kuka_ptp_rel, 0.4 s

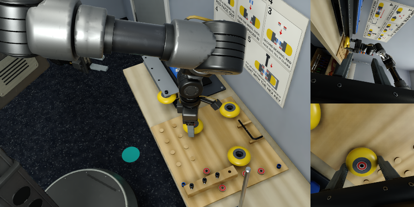R joints 64 58 -115 97 -44 -19 12, 369 -437 766, 0 0 -100, -92 -38 0, 71. L joints 16 21 -50 84 -34 24 105, 409 -39 882, 13 -99 0, 0 0 100, 46. Torso joints 840. Camera -185 -747 1605, 52 43 -74, 51 -85 -13

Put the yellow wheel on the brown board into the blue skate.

R: PTP_REL {A1 1.91, A2 0.72, A3 -0.19, A4 3.04, A5 -2.04, A6 -0.85, A7 1.34}
R: GRIP(60.6)
L: PTP_REL {A1 -0.04, A2 0.03, A3 -0.01, A4 -0.04, A5 0.01, A6 0.10, A7 -0.07}
